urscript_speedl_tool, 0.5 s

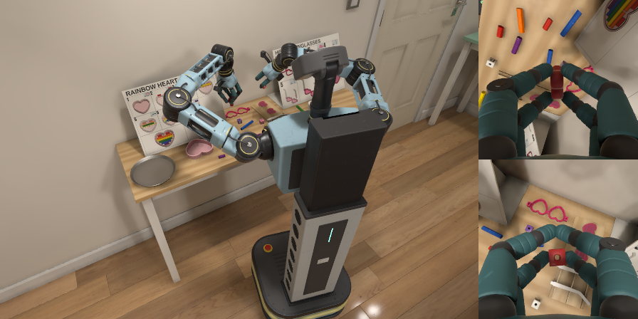R 76 696 1271, -46 76 46, 65 -8 76, 0, tips 19 -8 127, 19 4 126, -19 14 130, -19 -17 131. L -66 721 1173, 9 98 15, -86 0 51, 8, tips 19 10 131, 19 -13 131, -19 -13 130, -19 11 131. Base. Camera 923, -3 68 73, 100 4 0

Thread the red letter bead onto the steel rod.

speedl(in_tool([0.000, -0.001, 0.000, 0.00, 0.00, 0.00]), a=5) # right
rq_move(255) # right
set_thumb([0.000, 0.000, 0.000]) # right
set_index([0.000, 0.000, 0.000]) # right
set_middle([0.000, 0.000, 0.000]) # right
set_ring([0.000, 0.000, 0.000]) # right
speedl(in_tool([0.001, 0.001, 0.000, 0.00, 0.00, 0.00]), a=5) # left
rq_move(255) # left
set_thumb([0.000, 0.000, 0.000]) # left
set_index([0.000, 0.000, 0.000]) # left
set_middle([0.000, 0.000, 0.000]) # left
set_ring([0.000, 0.000, 0.000]) # left
set_base([0.004, -0.040, -0.018])
